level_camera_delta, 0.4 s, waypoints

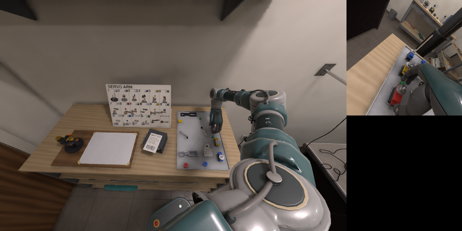R 280 647 439, 1 100 -5, -4 -5 -100, 54, tips 15 13 124, 24 81 126, 6 81 125, -10 40 66, -21 39 60. Base. Head -29 50. Camera 703, 0 77 64, 100 0 0

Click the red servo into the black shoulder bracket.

R500509499500500500501t500500500i500500500l500500500 B500500500 E500500
